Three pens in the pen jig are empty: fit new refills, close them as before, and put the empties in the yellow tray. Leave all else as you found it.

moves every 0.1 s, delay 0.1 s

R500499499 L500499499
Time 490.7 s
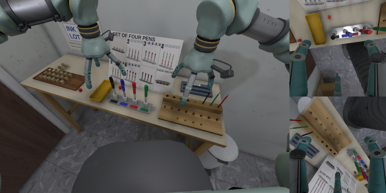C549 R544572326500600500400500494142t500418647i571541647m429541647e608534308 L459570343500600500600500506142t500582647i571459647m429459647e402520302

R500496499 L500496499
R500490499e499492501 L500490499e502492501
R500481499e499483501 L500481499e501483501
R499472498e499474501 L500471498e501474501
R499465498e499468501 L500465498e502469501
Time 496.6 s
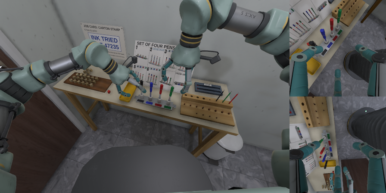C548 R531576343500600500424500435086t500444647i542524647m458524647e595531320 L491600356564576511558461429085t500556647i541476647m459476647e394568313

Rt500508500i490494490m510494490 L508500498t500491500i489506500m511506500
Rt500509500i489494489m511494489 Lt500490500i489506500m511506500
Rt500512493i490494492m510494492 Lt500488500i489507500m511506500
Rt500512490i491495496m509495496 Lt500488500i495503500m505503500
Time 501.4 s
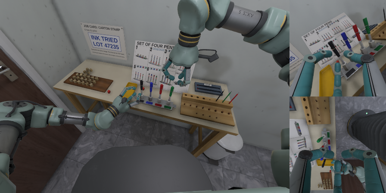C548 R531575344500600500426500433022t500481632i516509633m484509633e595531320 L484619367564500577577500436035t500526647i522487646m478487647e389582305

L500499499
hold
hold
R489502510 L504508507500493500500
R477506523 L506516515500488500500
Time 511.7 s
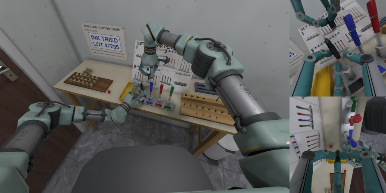C548 R508610392500600500427500432010t500487631i511506632m488506632e549550333 L492628383553500585585500447041t500526647i526487646m474488647e405591311

R519577511 Li499499500m501499500
R510576504 L497499495t500499500i498500500m502500500
R504566500 L491499483m502500500
R502551498i488492490m516492488 L485500473i498501500m502500500
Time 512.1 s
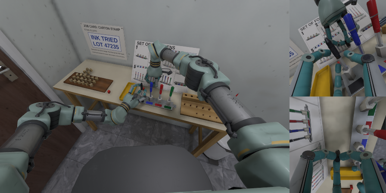C548 R513634395500600499427500432010t500487631i509508631m486504632e544564332 L491628382553500585585500447040t500526646i525487646m475487647e404591310

R501534497 L483500468
R501521496t500507496i491493493m513495491 L484499472
R501510496t500506496i493494494m512495492 L490499481m501500500
Rm512496492 Li499500500
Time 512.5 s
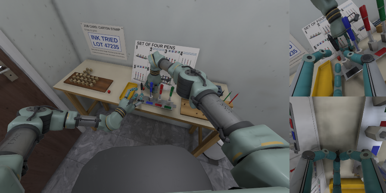C548 R513642389500600500427500431010t500487631i510508631m487505632e539568324 L486626366553500585585500447038t500526646i524487646m476487647e398590298

Lm501500500
Rt500507496i492493494m513495492 Lm501500500
Rt500508495i490492492m514495490
Rt500509494i489491491m515494489
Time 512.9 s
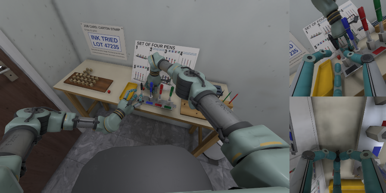C548 R513644396500600500427500432010t500487631i510507631m487505632e539570331 L486628373553500585585500447037t500526646i523487646m477487647e397592305

Ri488491490m516494488
Rt500508495i490492492m514494491
Rt500503498i495496497m506498496
Rt500499500i501500500m499500500
Rt500498500i502501500m498501500
Rt500497500i503502500m498501500
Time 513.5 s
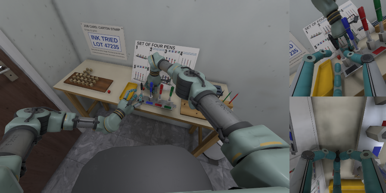C548 R513644396500600500427500432013t500486631i511508632m486505632e539570331 L486628373553500585585500447037t500526646i523487646m477487647e397592305

hold
Rm499501500
R501484497i502500500m500502500
R501465496500501500500t500500501i501499501m502502501
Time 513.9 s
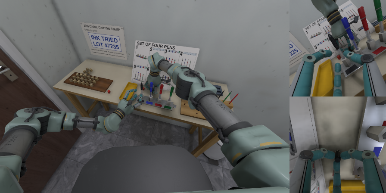C548 R512642389500600500427500431017t500484631i513509632m485507632e539568324 L486626366553500585585500447037t500526646i523487646m477487647e397590298

R502442497500511500500t500501500i498498499m503500499
R501427495500523500500t500501501i500499501m501500501
R498418493500539500500t500500501
R492415489500551501500
